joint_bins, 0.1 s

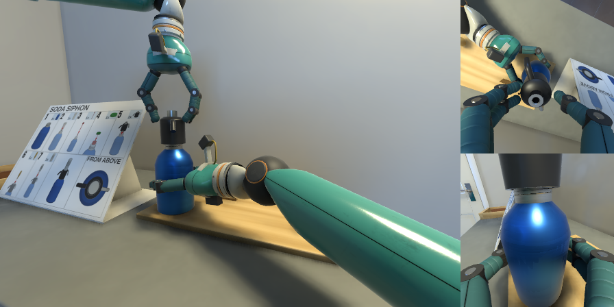R joints 67 0 -41 72 64 -27 57, 512 312 79, 26 95 -17, 96 -27 0, 72, tips 0 -45 145, 12 43 146, -12 45 146. L joints 116 81 -78 94 -73 98 151, 510 310 220, 0 1 -100, -36 93 1, 52, tips 0 35 145, 12 -34 146, -12 -34 146. Torso joints 425. Base. Head 23 8. Camera 187 36 197, 91 39 -15, 39 -92 0

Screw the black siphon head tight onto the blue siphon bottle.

128 128 128 128 128 128 128 115 128 128 128 128 128 128 128 128 128 128 128 128 129 127 127 135 91 128 127 128 128 128 128 128 130 128 128 128 128 128 128 128
